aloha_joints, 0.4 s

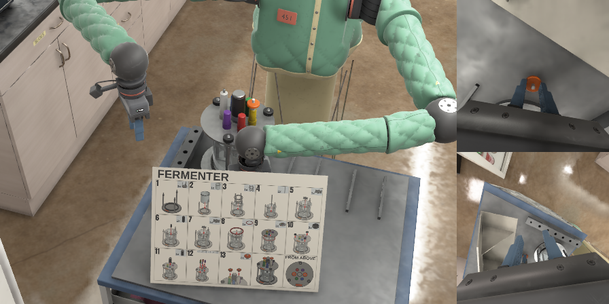R joints 107 50 -97 95 -79 95 97, 825 -308 291, 0 0 -100, -79 -61 0, 40. L joints 86 26 -94 101 85 -84 -77, 748 -27 43, 0 0 -100, 47 -88 0, 26. Torso joints 712. Base. Camera 1897 184 1304, -71 -17 -68, -25 97 2
[1.500, 0.454, -1.647, 1.755, 1.480, -1.469, -1.348, 0.23, 1.869, 0.866, -1.688, 1.653, -1.376, 1.659, 1.693, 0.36, 0.712, 0.000, 0.000, 0.000]

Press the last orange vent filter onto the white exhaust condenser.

[1.500, 0.452, -1.648, 1.753, 1.481, -1.469, -1.349, 0.00, 1.869, 0.866, -1.689, 1.652, -1.376, 1.659, 1.693, 0.36, 0.712, 0.000, 0.000, 0.000]
